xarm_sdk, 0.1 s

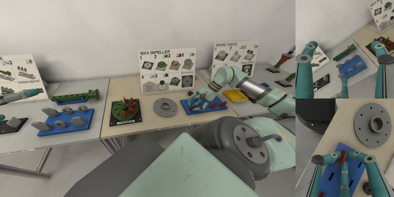R 208 -519 46, 21 35 -91, 87 -50 1, 22, tips 0 -19 147, 17 9 146, -16 9 147. L 465 123 349, 73 -56 -40, -61 -79 0, 142, tips 0 82 147, 71 -41 147, -71 -41 147. Base. Head -40 46. Camera 85 -53 518, 54 -44 -72, -64 -77 0
right.set_servo_cartesian([208.4, -519.2, 46.5, 179.6, -24.3, 60.1])
right.set_gripper_position(132)
right.move_thumb(0.0, -19.4, 146.6)
right.move_index(16.5, 9.4, 146.4)
right.move_middle(-16.1, 9.3, 146.7)
left.set_servo_cartesian([465.1, 122.9, 349.0, 179.9, -66.6, -37.4])
left.set_gripper_position(850)
left.move_thumb(0.0, 82.0, 146.6)
left.move_index(71.1, -41.0, 146.5)
left.move_middle(-71.1, -41.0, 146.5)
base.move(0.0, 0.0, 0.0)
head.move(-39.5, 45.6)

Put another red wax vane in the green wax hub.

right.set_gripper_position(78)
right.move_thumb(0.0, -14.4, 146.7)
right.move_index(12.5, 7.4, 146.4)
right.move_middle(-12.1, 6.3, 146.7)
left.set_servo_cartesian([465.3, 122.8, 348.9, 180.0, -66.6, -37.5])
